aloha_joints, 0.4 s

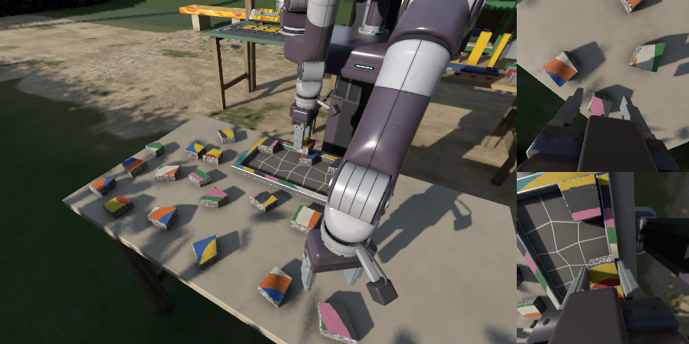R joints -42 36 45 113 0 -15 122, 223 -39 876, 0 0 -100, -98 -17 0, 53. L joints 7 77 6 55 0 42 -139, 581 251 874, 0 0 -100, -74 67 0, 70. Torso joints 830. Base. Camera 835 305 1322, -58 -50 -64, -65 76 -1
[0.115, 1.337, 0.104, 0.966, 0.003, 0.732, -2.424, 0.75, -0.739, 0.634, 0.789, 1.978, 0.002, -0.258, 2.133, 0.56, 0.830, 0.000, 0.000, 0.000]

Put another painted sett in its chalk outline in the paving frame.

[0.110, 1.333, 0.105, 0.971, -0.001, 0.730, -2.416, 0.75, -0.729, 0.631, 0.793, 1.983, -0.007, -0.266, 2.132, 0.42, 0.830, -0.004, 0.084, -0.107]
